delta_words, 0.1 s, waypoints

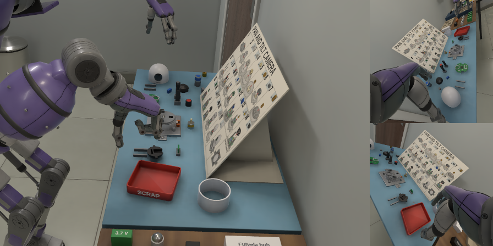R -71 480 663, 0 100 0, 91 1 42, 46, tips 15 5 124, 15 88 125, 7 44 74, -10 40 66. L -62 476 1260, 0 100 0, -70 0 71, 96, tips 15 11 123, 23 -106 124, 6 -104 125, -10 -40 66. Base. Camera 633, 3 55 83, 100 -6 0

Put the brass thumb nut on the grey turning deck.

R away 1 open 1t500500500i500500500m500500499r500500500 L right 10 down 6 away 1 ccw 1 close 19t500485501i500514501m500512501r500500499 B500500500
